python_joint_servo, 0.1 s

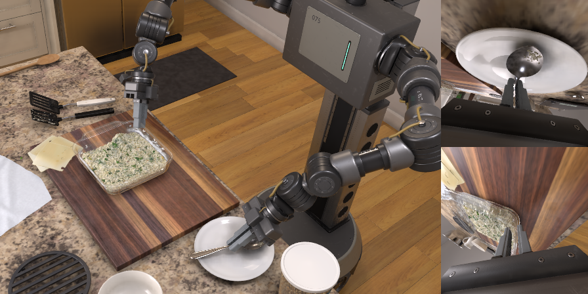R joints 106 32 -124 84 -27 12 39, 697 -182 979, 39 47 -79, -81 -24 -54, 14. L joints 99 42 -122 87 -25 -11 116, 724 304 942, 65 -23 -72, 30 95 -3, 6. Torso joints 728. Camera 1305 861 1955, -50 -56 -66, -79 61 8
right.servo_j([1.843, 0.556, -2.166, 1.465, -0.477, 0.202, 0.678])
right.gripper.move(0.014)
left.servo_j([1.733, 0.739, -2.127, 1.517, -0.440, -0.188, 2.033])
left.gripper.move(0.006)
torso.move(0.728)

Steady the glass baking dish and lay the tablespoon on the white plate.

right.servo_j([1.840, 0.559, -2.165, 1.467, -0.471, 0.197, 0.678])
right.gripper.move(0.009)
left.servo_j([1.719, 0.738, -2.126, 1.513, -0.430, -0.193, 2.027])
left.gripper.move(0.000)
